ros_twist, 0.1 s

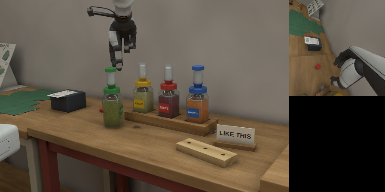R 645 -238 208, 3 0 -100, 91 42 3, 48, tips 21 32 177, 34 101 178, 9 101 178, -14 57 94, -30 56 85. Base. Camera -568 -695 393, 93 27 -24, 27 -96 -3

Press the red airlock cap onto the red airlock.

twist: {linear: {x: 0.060, y: 0.158, z: -0.168}, angular: {x: 0.02, y: 0.02, z: 0.27}}
gripper: {position: 0.048}
thumb: {thumb_x: 0.000, thumb_y: 0.000, thumb_z: 0.000}
index: {index_x: 0.000, index_y: 0.000, index_z: 0.000}
middle: {middle_x: 0.000, middle_y: 0.000, middle_z: 0.000}
ring: {ring_x: 0.000, ring_y: 0.000, ring_z: 0.000}
little: {little_x: 0.000, little_y: 0.000, little_z: 0.000}
cmd_vel: {linear: {x: 0.000, y: 0.000}, angular: {z: 0.00}}
